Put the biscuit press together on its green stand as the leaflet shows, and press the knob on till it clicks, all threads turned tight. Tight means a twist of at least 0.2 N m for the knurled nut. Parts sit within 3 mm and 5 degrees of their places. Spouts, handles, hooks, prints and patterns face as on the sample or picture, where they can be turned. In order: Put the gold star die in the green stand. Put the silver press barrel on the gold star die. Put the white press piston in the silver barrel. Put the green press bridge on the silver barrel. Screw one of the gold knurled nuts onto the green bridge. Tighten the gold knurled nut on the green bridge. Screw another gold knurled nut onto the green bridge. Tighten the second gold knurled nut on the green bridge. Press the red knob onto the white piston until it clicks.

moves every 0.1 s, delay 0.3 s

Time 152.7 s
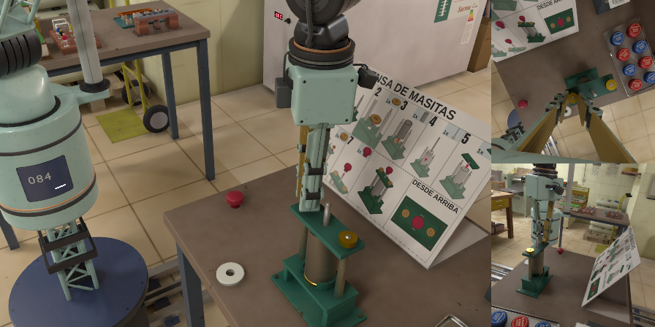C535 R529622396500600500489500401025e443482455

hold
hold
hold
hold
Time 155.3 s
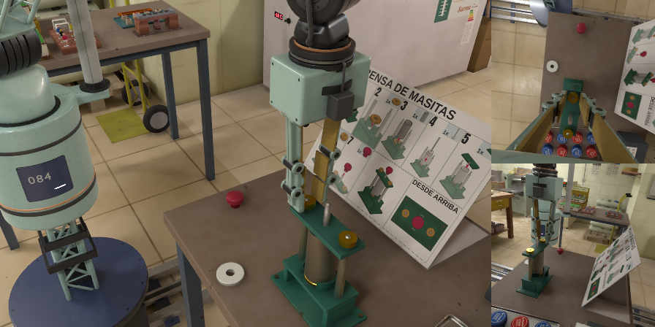C535 R529622396500600500578500563036e442482455

R500500500500460500500
R500500500500461500500
R500500500500461500500
R500500500500460500500
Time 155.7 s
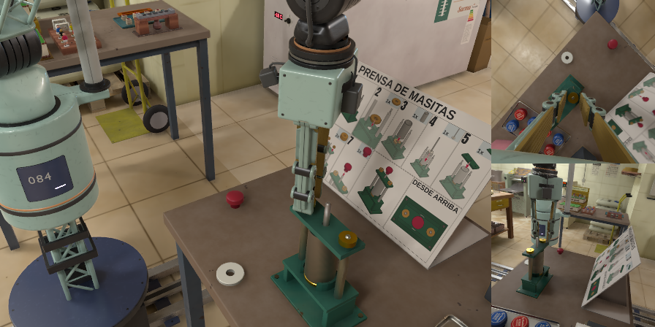C535 R528622396500600500528500596036e442482455

R500500500500460500500
R500500500500460500500
R500500500500461500500
R500500500500461500500
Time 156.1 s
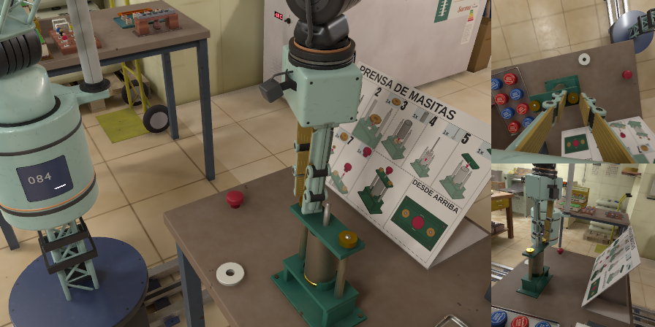C535 R529622396500600500460500592036e442483455

R500500500500460500500
R500499500500460500500
R500499500500460500500
R500500500500461500500
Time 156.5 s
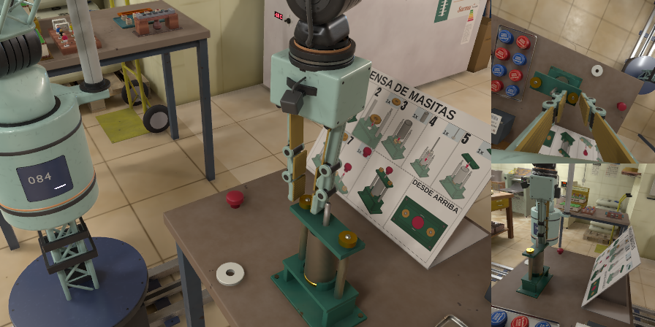C535 R529622396500600500419500558036e443483455

R500500500500461500500
R500500500500460500500
R500500500500466500484
R500500500500481500500
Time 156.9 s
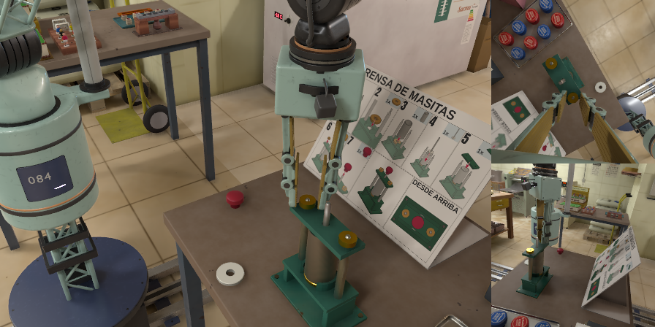C535 R529622396500600500400500501036e443483455

R500500500500493500500
hold
hold
hold
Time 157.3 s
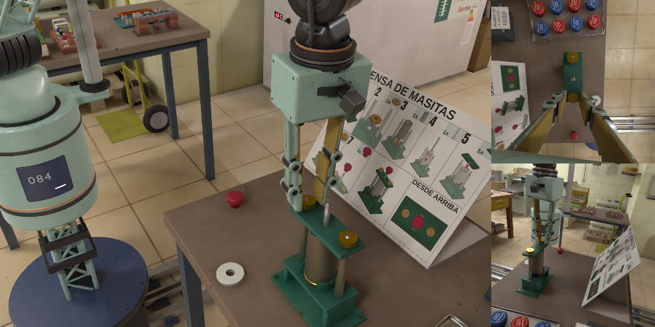C535 R529622396500600500408500461029e443483455

hold
R500500500500517500500
R500500500500534500500
R500500500500540500500
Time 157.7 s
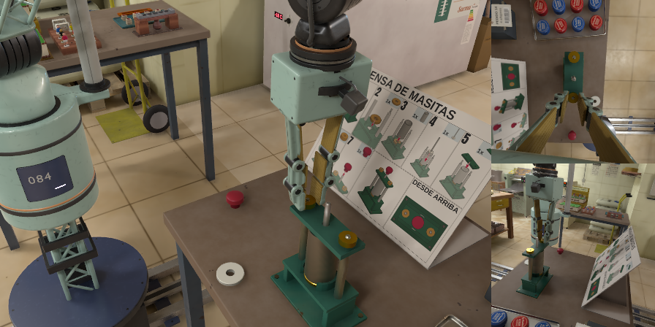C535 R529622396500600500408500461025e443483455

R500500500500539500500
R500500500500539500500
R500500500500540500500
R500500500500540500500
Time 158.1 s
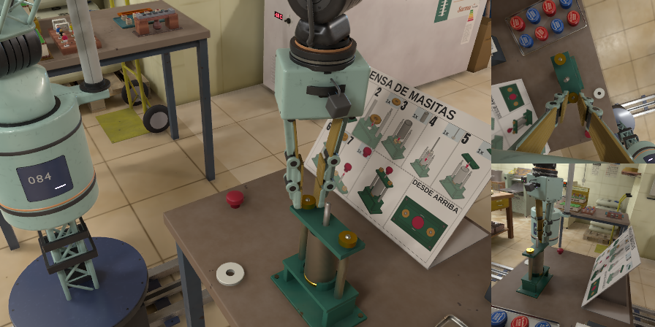C535 R529622396500600500400500508025e443483455

R500500500500539500500
R500500500500540500500
R500500500500540500500
R500500500500539500500
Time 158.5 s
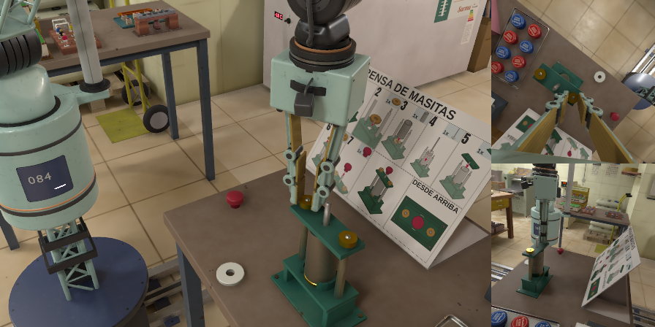C535 R529622396500600500423500564025e443483455

R500500500500539500500
R500500500500540500500
R500500500500540500500
R500500500500539500500
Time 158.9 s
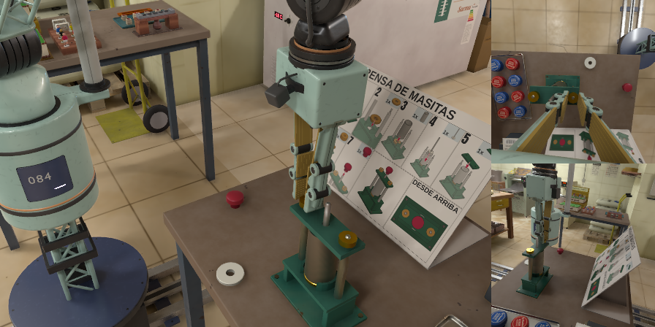C535 R529622396500600500474500596025e442483455

R500500500500539500500
R500500500500540500500
R500500500500540500500
R500500500500539500500
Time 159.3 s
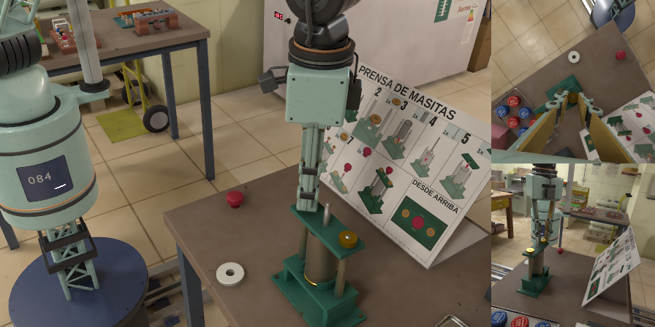C535 R529622396500600500534500594025e442482455

R500500500500539500500
R500500500500540500500
R500500500500540500500
R500500500500539500500
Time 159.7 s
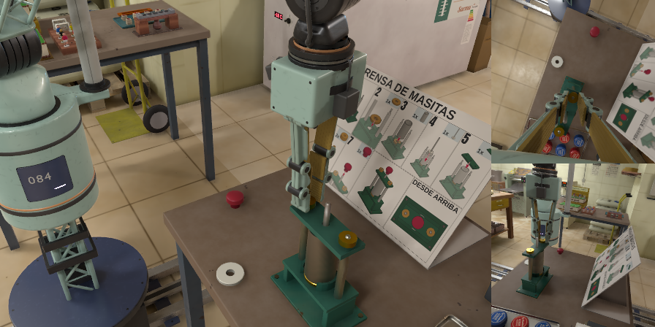C535 R529622396500600500582500558025e442482455

R500500500500539500500
R500500500500540500500
R500500500500540500500
R500500500500539500500
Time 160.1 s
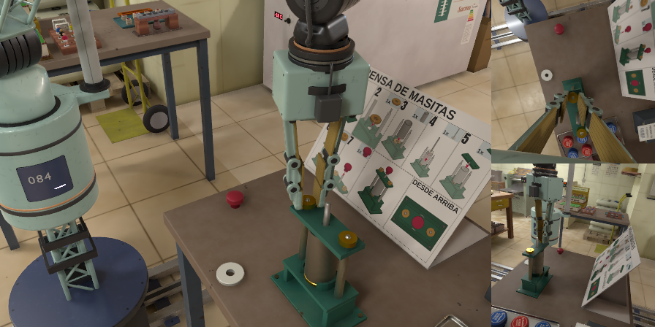C535 R529622396500600500600500500025e442482456

R500500500500539500500
R500500500500536500500
R500500500500532500500
R500500500500528500500
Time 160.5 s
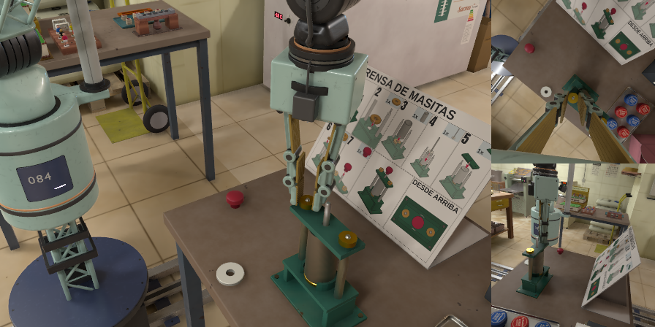C535 R529622396500600500582500443025e443482456

R500500500500522500500
R500500500500513500500
hold
hold
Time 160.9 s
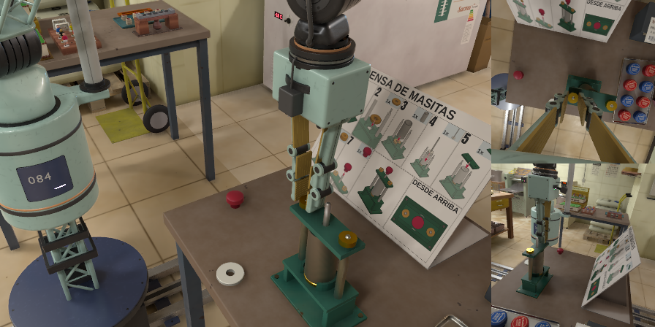C535 R529622396500600500549500413025e443482456

R500500500500502500510
hold
hold
hold
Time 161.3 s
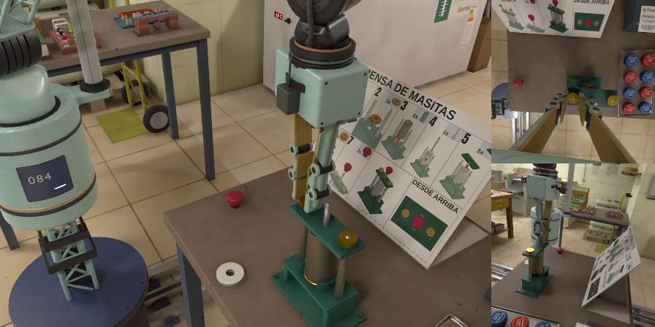C535 R529622396500600500543500410025e443482456

hold
hold
R500490500
R498481503
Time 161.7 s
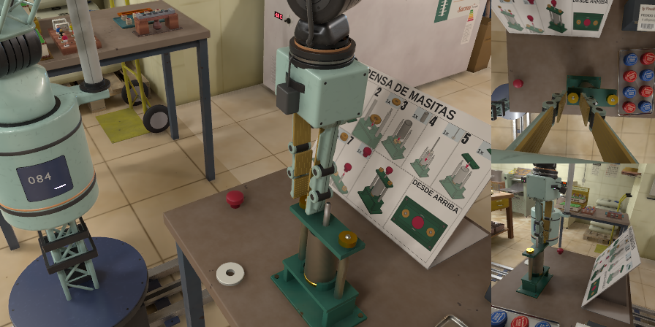C535 R529622396500600500542500409036e443482456

R491481516
R484491528
R479504536
R477516539501500500526
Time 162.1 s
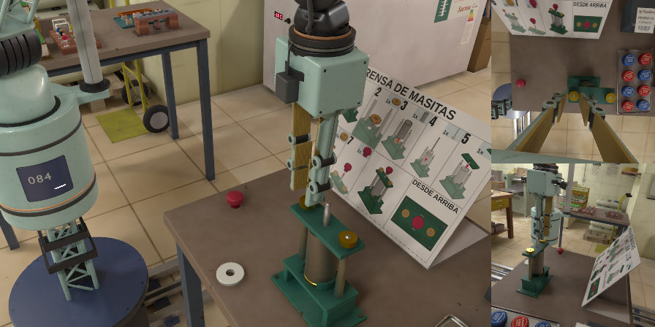C535 R527616399500600500542500409036e440479458

R478524539
R478525538501500501500
R478526538
R479527538
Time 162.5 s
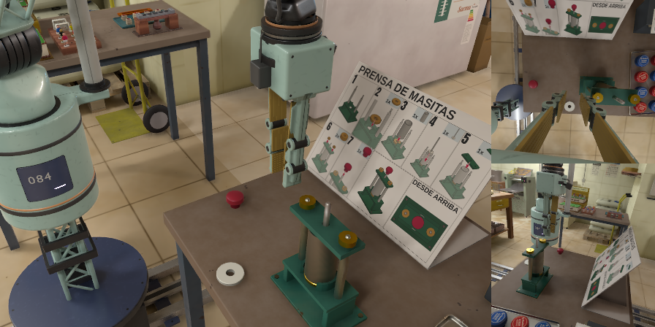C535 R517622415501600499542499409049e434471467

R479528536
R479528536
R479528535
R480529534
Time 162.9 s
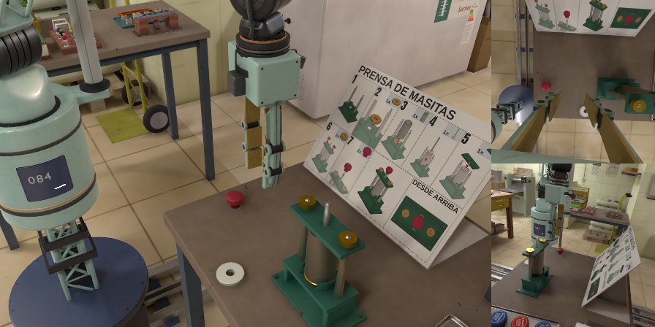C535 R508634431501600499542499409062e433468474

R483529530
R486528525
R490525518
R492521512
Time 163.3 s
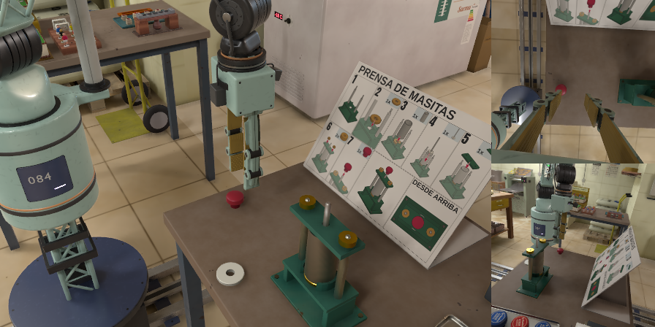C535 R499647446501600499542499409062e435468478

R496516506
R498512503
hold
hold
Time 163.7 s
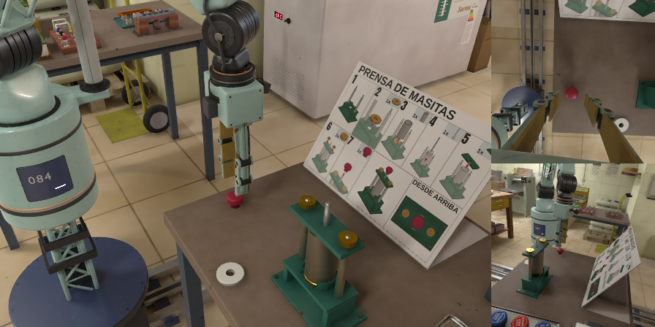C535 R496657452500600499542499409062e440471478

R500500500
hold
hold
hold
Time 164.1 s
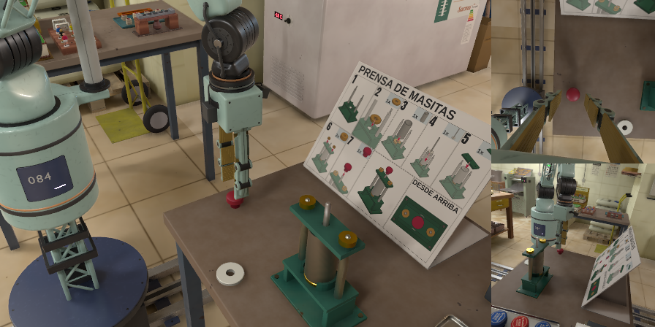C535 R496658452500600500542500409062e441472477

R500507500
R500515500
R500518500
R500515500
R499512500
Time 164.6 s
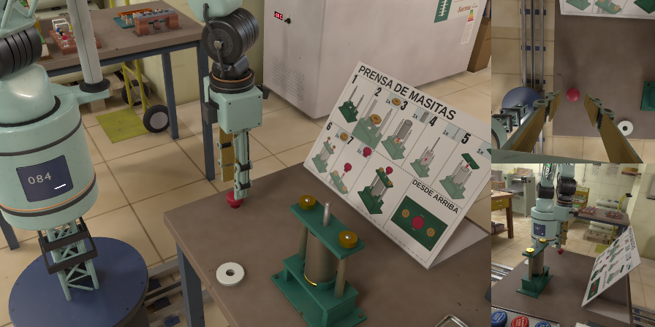C535 R496662452500600500542500409062e443474476

R500509500500500500460
R500505500500500500460
R500503500500500500460
hold
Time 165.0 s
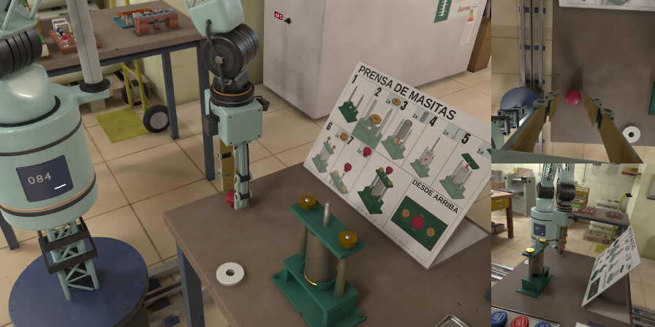C535 R496667452500600500542500409062e447478475

R500500500500500500460
R500500500500500499460
hold
R500500500500500500500
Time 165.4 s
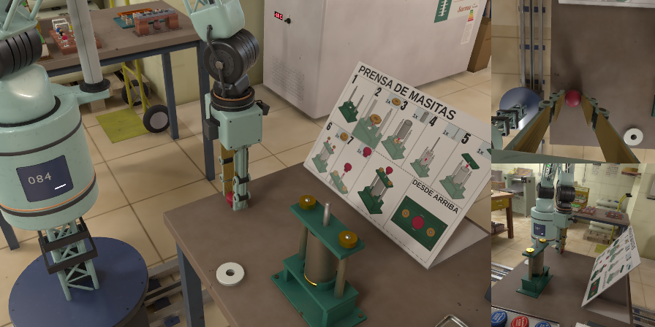C535 R496668452500600500542500409040e448478474

R500500500
hold
hold
R500491500
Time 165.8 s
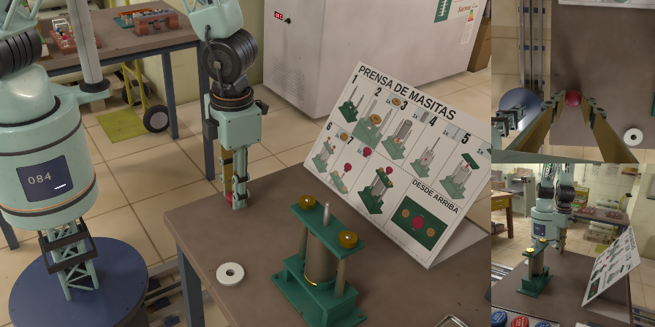C535 R496668452500600500542500409038e447478474

R501481498
R504470493
R509465485
R513462477
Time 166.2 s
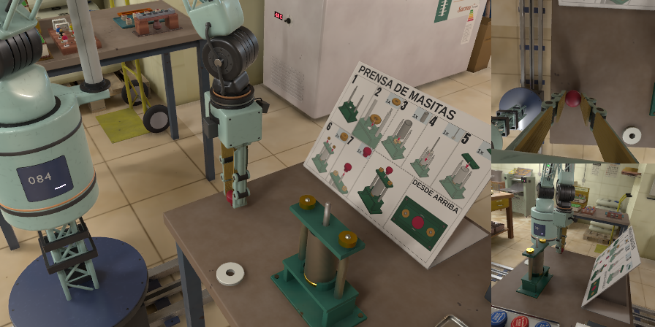C535 R496664452500600500542500409038e445475475

R516462471
R519463468
R520465466
R521468464
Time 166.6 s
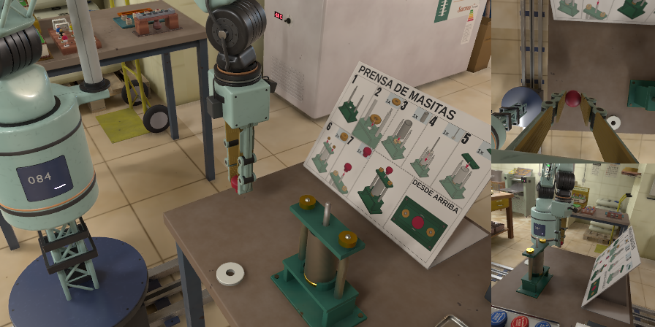C535 R501648443500600501542501409038e436470475

R521468463
R522468463
R521469463
R521470463
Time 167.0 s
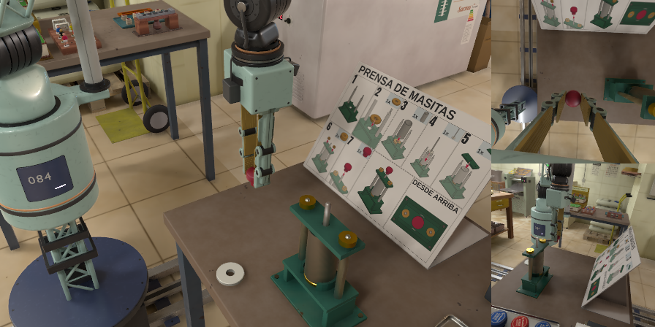C535 R510632428500600501542501409038e433469471

R521469463
R522469463
R522469462
R522472462
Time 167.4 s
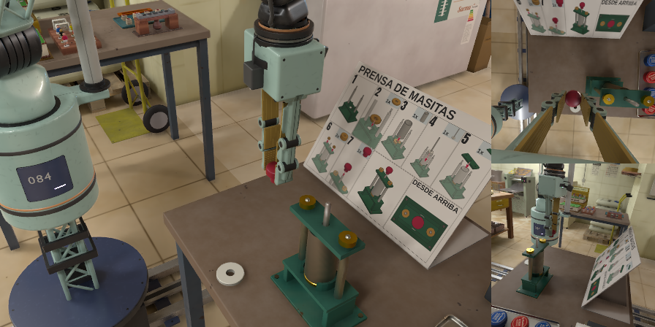C535 R519618412500600501542501409038e434472465

R522475462
R521483464
R520491468
R514504476
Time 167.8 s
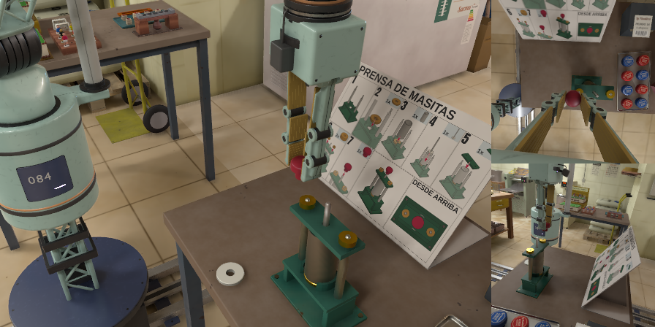C535 R528605396499600501542501409038e438478458

R509514485
R505515492
R502510497
R500505500
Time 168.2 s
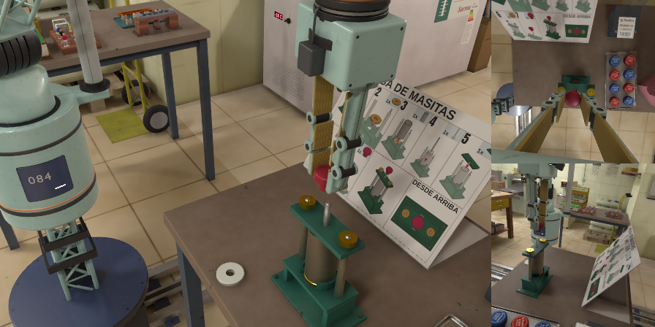C535 R535605385499600501542501409038e444486451

hold
hold
hold
R500503500
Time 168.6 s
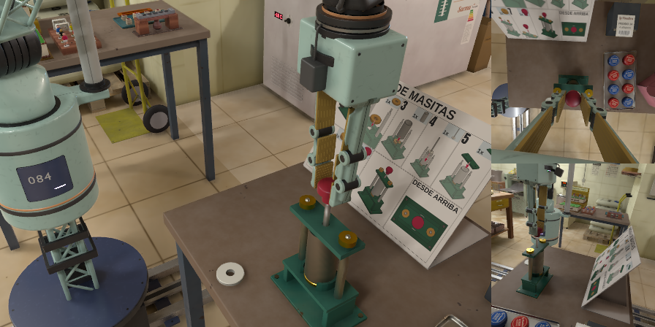C535 R535608385500600500542500409038e444486451

R500506500
R500508500
R500507500
R500507500
R500507500
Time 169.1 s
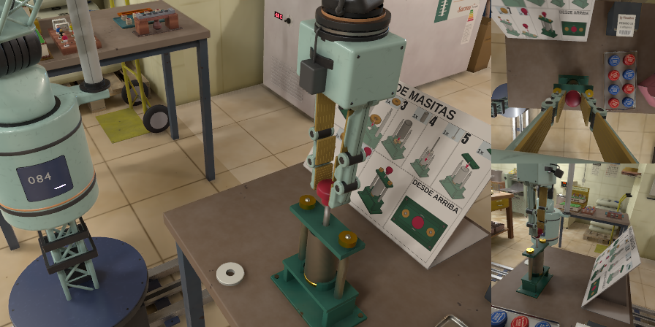C535 R535609385500600500542500409038e445487450

hold
hold
R500502500
hold
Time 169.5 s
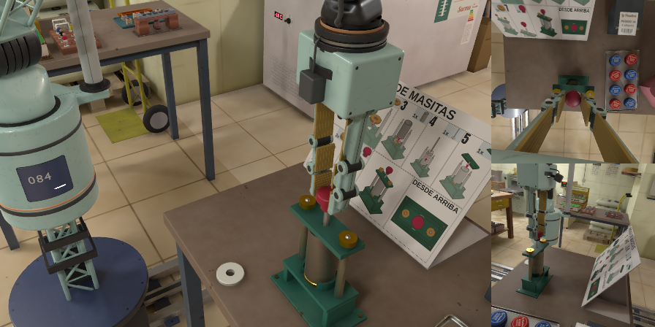C535 R535612385500600500542500409038e445488450

R500503500
R500505500
R500508500
R500511500
R500515500
R500518500
R500520500
R500521500
hold
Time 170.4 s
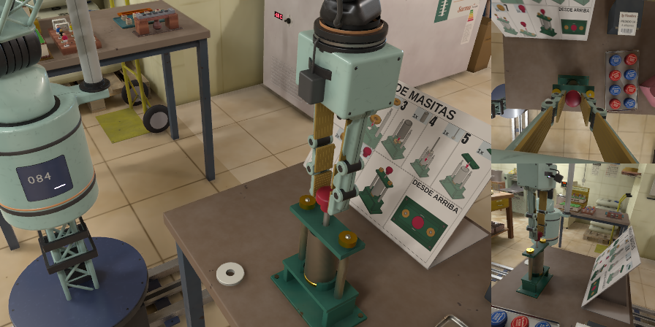C535 R535612385501600500542500409038e445488450

hold
R500521500
R500523500
hold
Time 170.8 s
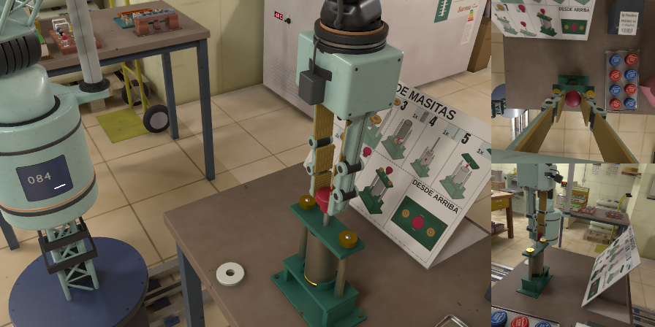C535 R535612385500600500542500409038e446488450

hold
R500518500
R500512500
R500507500
R500501500
R500498500
R500496500
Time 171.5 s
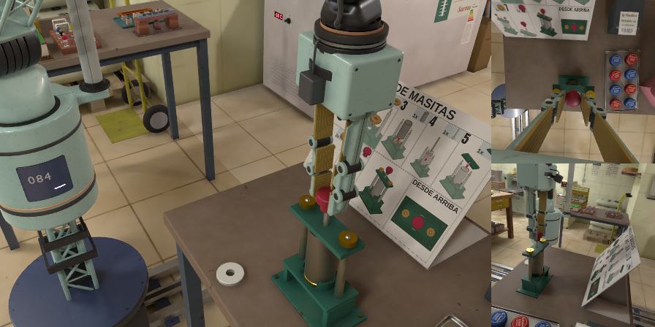C535 R535612385500600500542500409038e445488450

R500493500
R500492500
R500494500
R500496500
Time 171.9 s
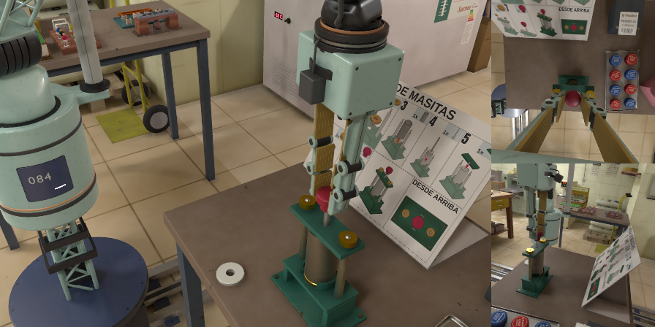C535 R535611385500600500542500409038e445487450

hold
R500498500
hold
hold
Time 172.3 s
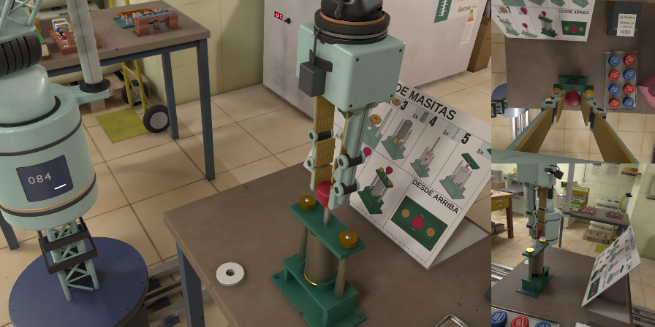C535 R535609385500600500542500409038e444487451

hold
R500503500
R500505500
R500506500
R500506500
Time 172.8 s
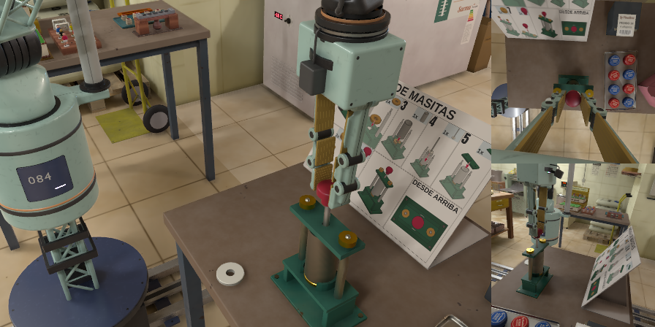C535 R535609385500600500542500409038e444487450

R500505500
R500503500
R500501500
hold
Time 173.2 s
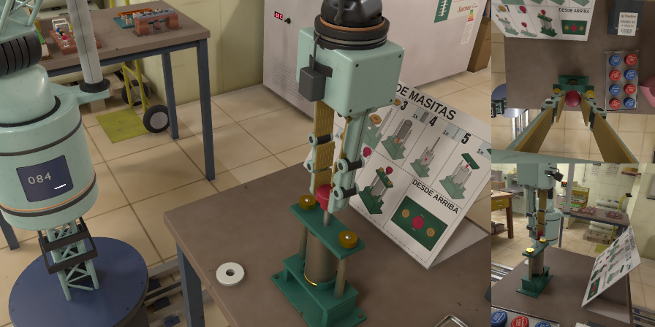C535 R535612385500600500542500409038e445488450

hold
hold
R500501500500500500524
hold
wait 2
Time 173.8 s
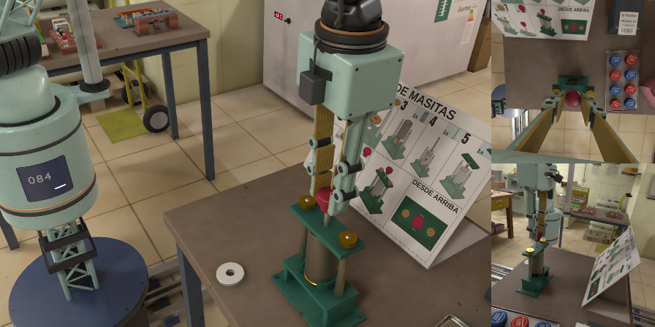C535 R535612385500600500542500409038e445488450

hold
hold
R500498500
R500490500
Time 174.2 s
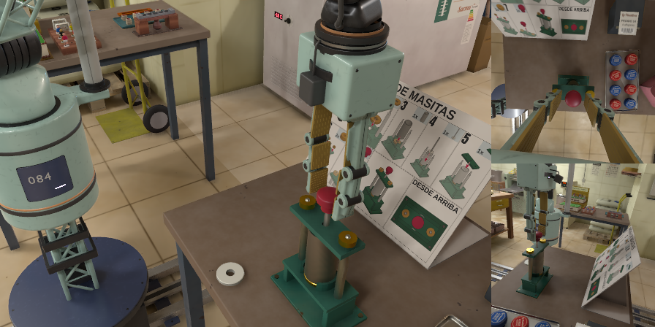C535 R535613385500600500542500409062e445488450

R500480500
R500468500
R500461500
R500461500
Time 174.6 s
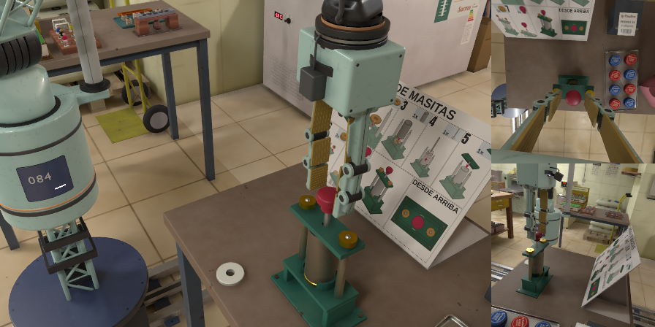C535 R535608385500600500542500409062e444487451

R500464500
R500473500
R500481500
R501492500
